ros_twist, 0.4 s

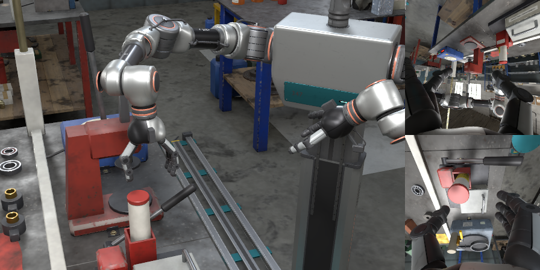R 707 -286 333, 5 8 -100, -73 68 2, 88, tips 0 -54 145, 23 52 147, 0 52 147, -23 53 147. L 509 38 398, -1 -77 -64, 100 -2 0, 76, tips 0 47 145, 23 -103 129, 0 -46 147, -23 -102 129. Base. Camera 1754 364 1074, -80 -38 -46, -43 90 0

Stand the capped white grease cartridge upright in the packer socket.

right_twist: {linear: {x: -0.111, y: 0.113, z: 0.027}, angular: {x: 0.00, y: 0.00, z: 0.00}}
right_gripper: {position: 0.089}
right_thumb: {thumb_x: 0.000, thumb_y: 0.000, thumb_z: 0.000}
right_index: {index_x: 0.000, index_y: 0.000, index_z: 0.000}
right_middle: {middle_x: 0.000, middle_y: 0.000, middle_z: 0.000}
right_ring: {ring_x: 0.000, ring_y: 0.000, ring_z: 0.000}
left_twist: {linear: {x: 0.000, y: 0.000, z: 0.000}, angular: {x: 0.00, y: 0.00, z: 0.00}}
left_gripper: {position: 0.076}
left_thumb: {thumb_x: 0.000, thumb_y: 0.000, thumb_z: 0.000}
left_index: {index_x: 0.000, index_y: 0.000, index_z: 0.000}
left_middle: {middle_x: 0.000, middle_y: 0.000, middle_z: 0.000}
left_ring: {ring_x: 0.000, ring_y: 0.000, ring_z: 0.000}
cmd_vel: {linear: {x: 0.000, y: 0.000}, angular: {z: 0.000}}
